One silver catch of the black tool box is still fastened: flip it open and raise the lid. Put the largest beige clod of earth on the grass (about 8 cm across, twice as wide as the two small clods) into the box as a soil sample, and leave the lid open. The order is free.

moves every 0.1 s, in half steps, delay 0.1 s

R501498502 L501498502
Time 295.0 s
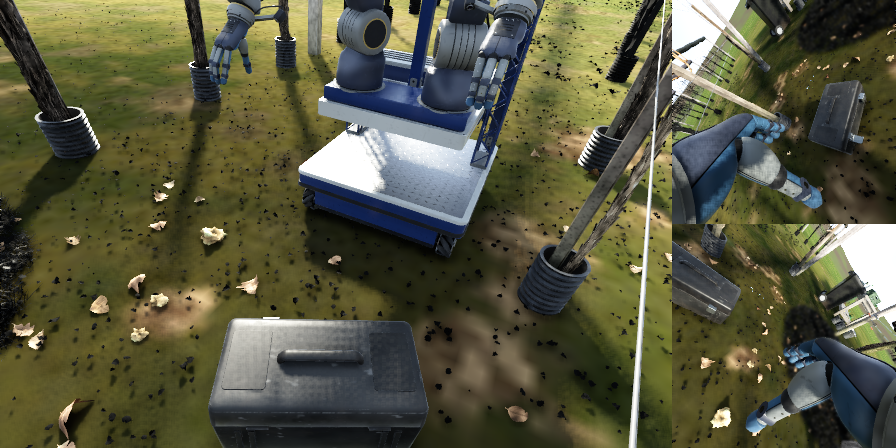C538 R447575486500600500454500411081t513490603i518589604m503590605r489590602e507469536 L569555416500600500546500589081t513510603i518411604m503411605r489410602e587467507

R501504502 L501504502
R500516500e500518500 L501516502e500518500
R500534500e500536500 L501534502e500536500
R501546502e497546499 L501546502e499544498
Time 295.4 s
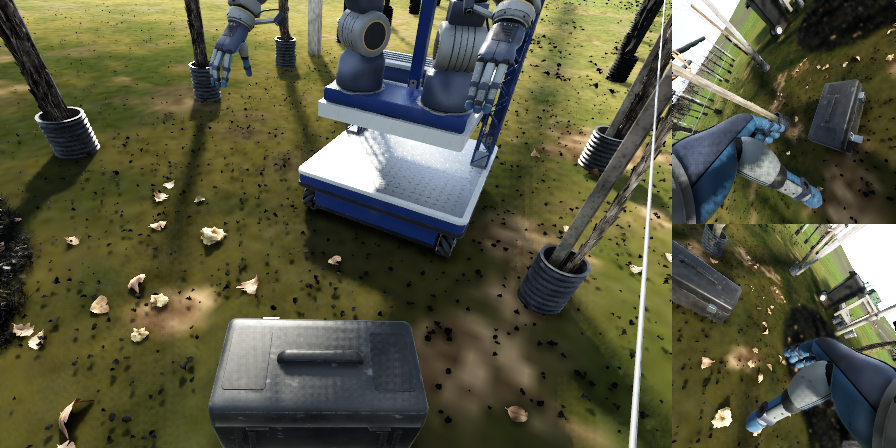C538 R447578486500600500454500411081t513490603i518589604m503590605r489590602e506471535 L569558416500600500546500589081t513510603i518411604m503411605r489410602e587468507

R501548502e495544498 L500548500e500542494
R501544502e497542497 L500546500e500542496
R501540502e500542500 L501540502e500542500
R500534500e503540503 L503532501e500542504
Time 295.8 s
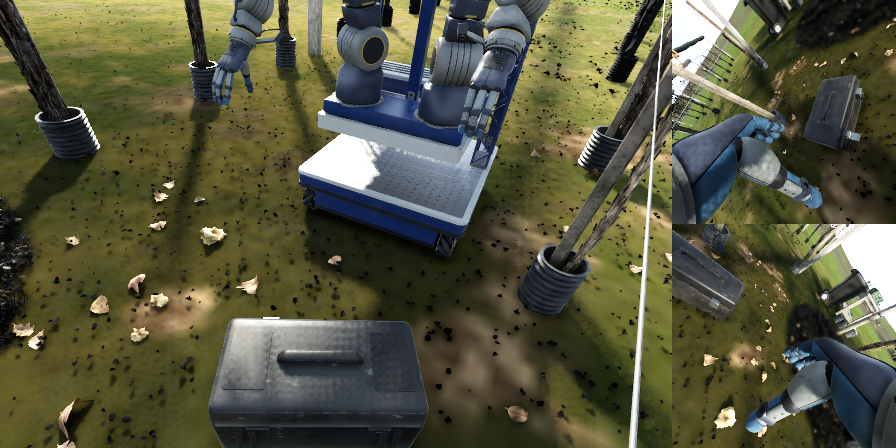C538 R447589486500600500454500411081t513490603i518589604m503590605r489590602e506483535 L569569416500600500546500589081t513510603i518411604m503411605r489410602e586480506

R500522500e510534504 L503520501e501536508
hold
hold
L500498500
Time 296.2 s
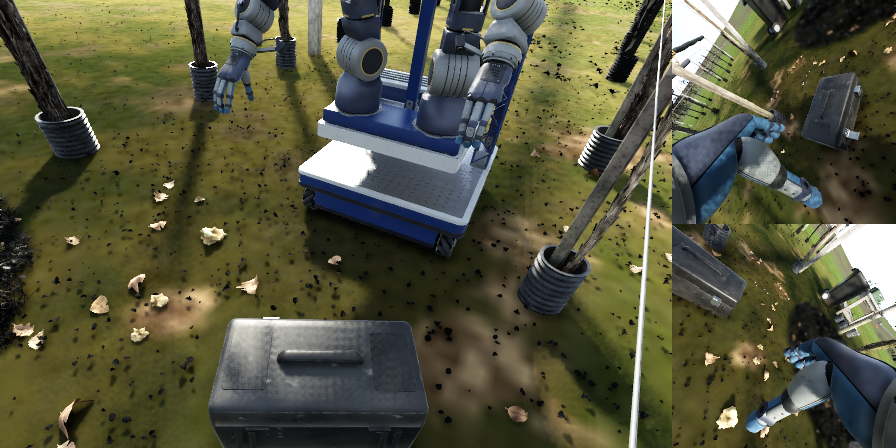C538 R447592486500600500454500411081t513490603i518589604m503590605r489590602e507487536 L570572416500600500546500589081t513510603i518411604m503411605r489410602e587484508

hold
hold
R501498502t500499500i500501500
Rt500495498i500506497m500503498r500501499
Rt500488493i500514492m500510494r500507496
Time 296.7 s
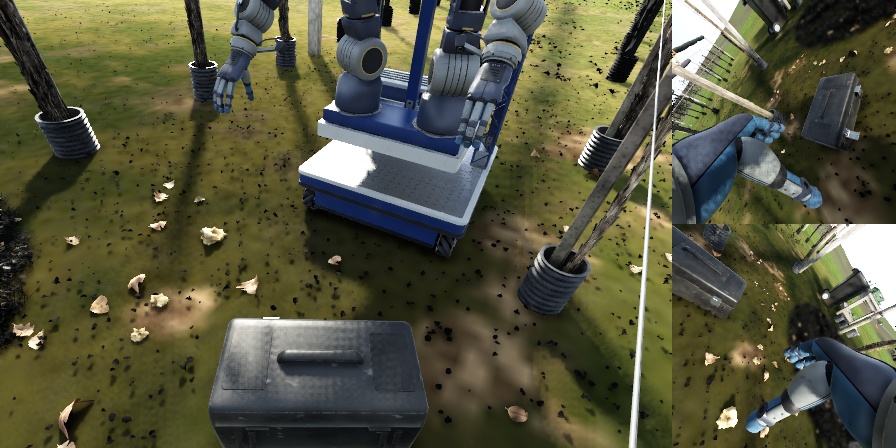C538 R447592486500600500454500411081t512489603i518589604m503590605r489590602e507487535 L570572416500600500546500589081t513510603i518411604m503411605r489410602e587484507

Rt499484490i500519488m500513492r500511494
Rt499485489i500516488m500513491r500517489
Rt501491492i500512490m500512491r500512492
Rt501495495i500507493r500508493
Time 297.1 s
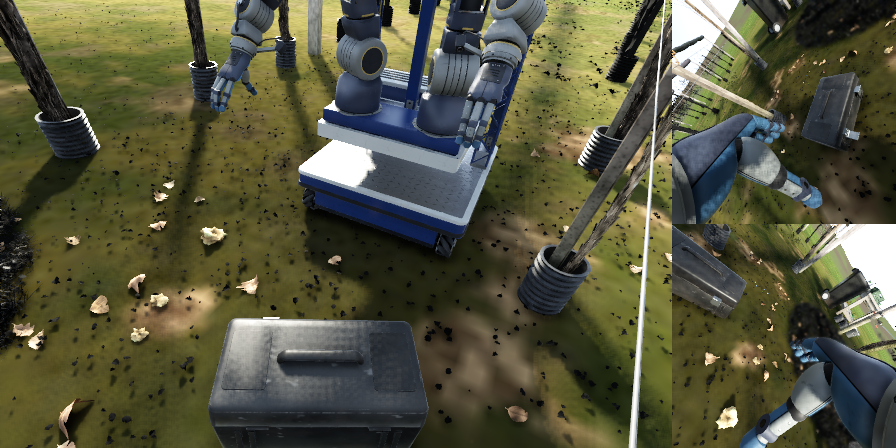C538 R447592486500600500454500411081t512471591i518608593m503606594r489606592e507487535 L570572416500600500546500589081t513510603i518411604m503411605r489410602e587484507

Ri500502497r500505496
Rr500503497
Lt503499501i500498499
Lt526483502i501492496m500494499r500498499
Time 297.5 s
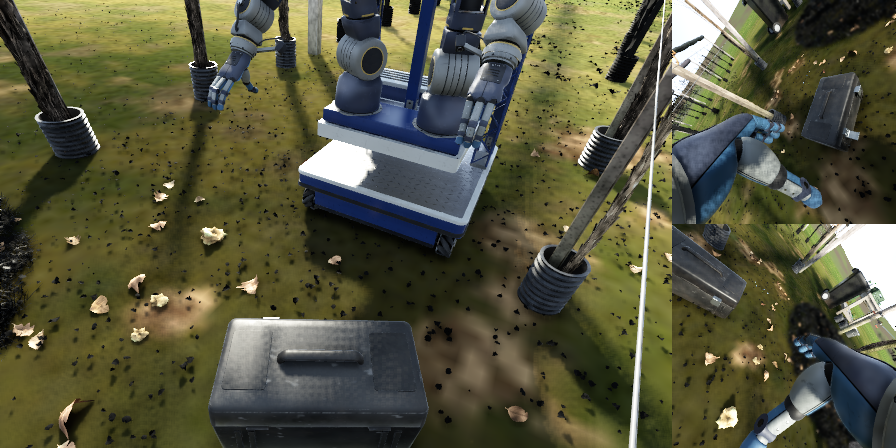C538 R447592486500600500454500411081t513469589i518610590m503610591r489611588e507487535 L570572416500600500546500589081t513510603i518411604m503411605r489410602e587484507

Lt546457492i503478487m500485496r499490496
Lt545434475i504472481m500471488r498484493
Lt516426462i504476481m500472486r496474483
Lt491443467i502488488r497482488
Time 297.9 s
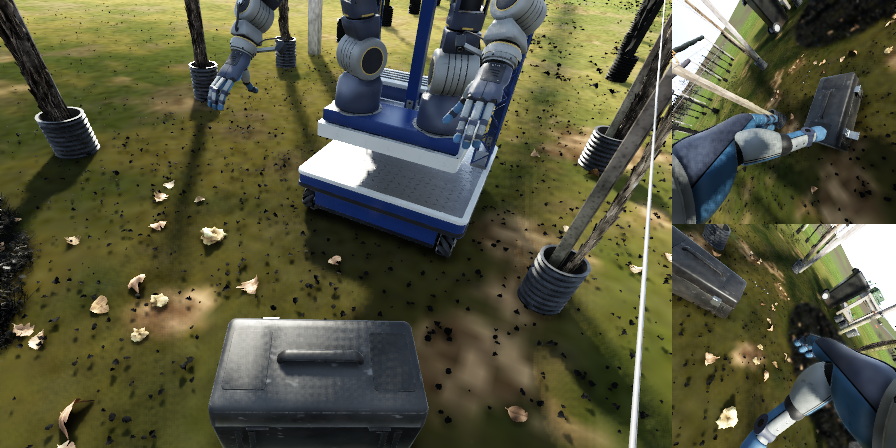C538 R447592486500600500454500411081t513469589i518610590m503610591r489611588e507487535 L570572416500600500546500589050t567446582i521385588m503382595r487392594e587484507

Lt482469482i501496496m500491493
Lt486488494i500497497m500494494r499494494
Lt491495499
R498502490500498500500 L500508496499498498500
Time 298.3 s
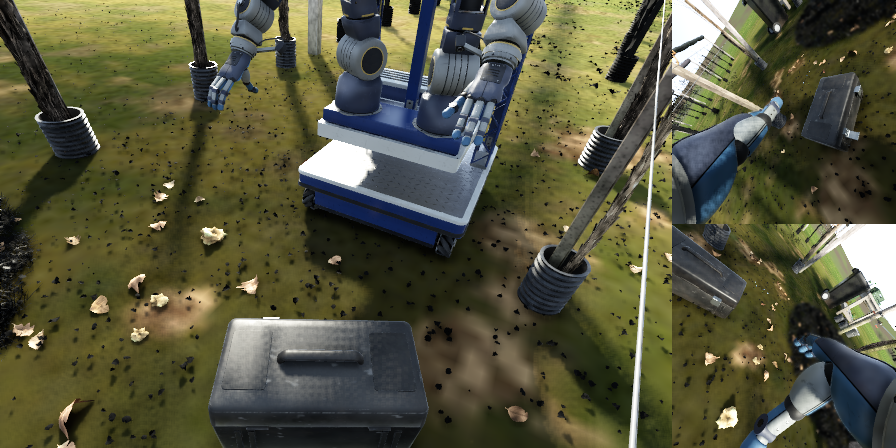C538 R447592486500600500454500411081t513469589i518610590m503610591r489611588e507487535 L570572416500600500546500589026t550415564i522381583m503373587r485380584e587484507

R496512469498494501500 L501526480500494496500i500498497
R493526447497490499500 L500548463501488493500t499499499
R492538426497486499500 L499568449501484491500
R493544414497484499500 L494580442498482490500i501498498
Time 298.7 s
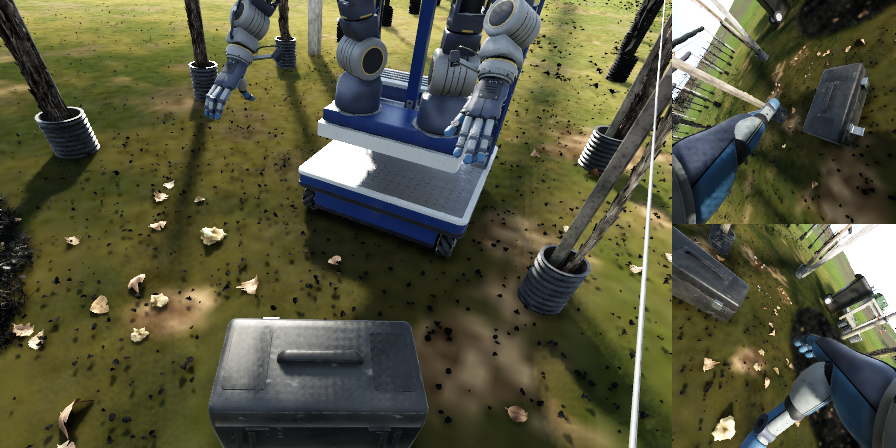C538 R446596478501600499459500409081t513469589i518610590m503610591r489611588e502489532 L570580410504600501540497591025t546413563i522380583m503371586r485378582e586485501

R498548410497484499500 L490586444495484489500
R505552412498486501500 L487588447494486490500
R510556414498486501500 L482590451493486492500i500498497
R514560417497486499500 L478592457491488495500i500499498
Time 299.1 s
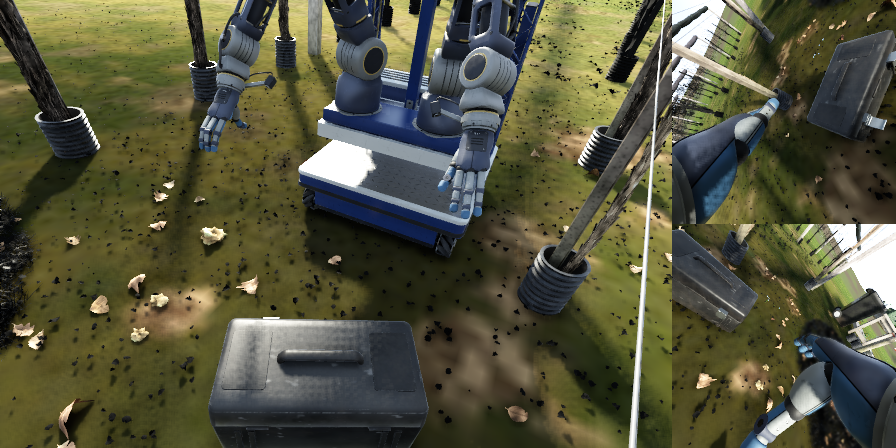C538 R446609456501600498471499404081t513469589i518610590m503610591r489611588e487499516 L567602397512599499528498596025t546413563i523379581m503371586r485378582e580494475

R519562419497486499500 L473594461490492496500
R525562423498486501500 L469594467488494498500
R530564425498486501500 L463594474487496501500i500499498
R533568428498488501500 L459594480486498503500e504578414
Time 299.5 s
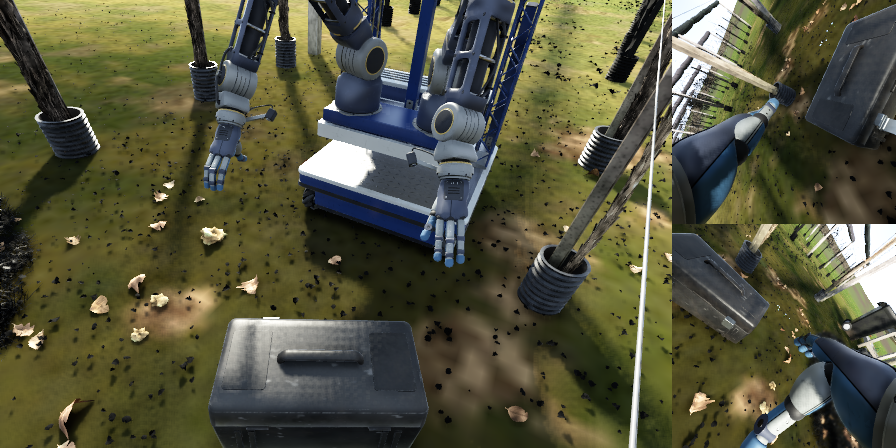C538 R451623439502600497481498402081t513469589i518610590m503610591r489611588e480510503 L560622389514599492523505597025t546413563i523380582m503371586r485378582e579507455

R538570433499488503500 L457594489487498505500e504584419
R542570438501488502500 L455594496488500507500i500498498
R544572443500490500500 L454592504487502510500i500498497
R547574446500490500500 L453592511488504513500
